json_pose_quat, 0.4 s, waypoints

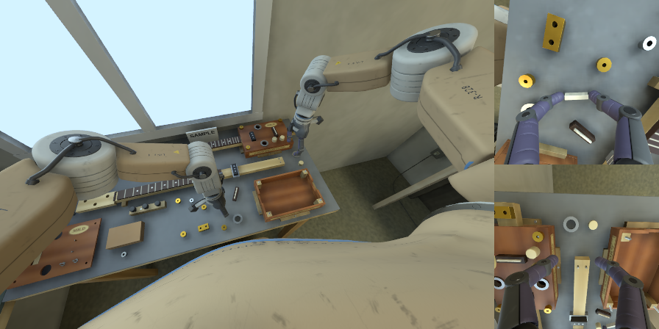R 460 -312 103, 0 0 -100, -100 1 0, 58, tips 0 -37 146, 0 37 146. L 309 34 16, 0 0 -100, 91 41 0, 39, tips 0 27 146, 0 -28 147. Base. Head -14 57. Camera 84 -19 647, 52 -13 -84, -25 -97 0
{"right": {"position": [0.460, -0.312, 0.103], "rotation": [0.000, -0.704, 0.711, 0.000], "gripper": 0.058, "thumb": [0.000, -0.037, 0.146], "index": [0.000, 0.037, 0.146]}, "left": {"position": [0.309, 0.034, 0.016], "rotation": [0.000, 0.544, 0.839, -0.001], "gripper": 0.039, "thumb": [0.000, 0.027, 0.146], "index": [0.000, -0.028, 0.147]}, "base": [0.000, 0.000, 0.000], "head": [-0.250, 1.000]}

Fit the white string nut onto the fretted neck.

{"right": {"thumb": [0.000, -0.038, 0.146]}, "left": {"position": [0.309, 0.034, 0.015], "rotation": [0.001, 0.543, 0.840, 0.000], "gripper": 0.019, "thumb": [0.000, 0.018, 0.143], "index": [0.000, -0.013, 0.143]}, "head": [-0.249, 1.000]}
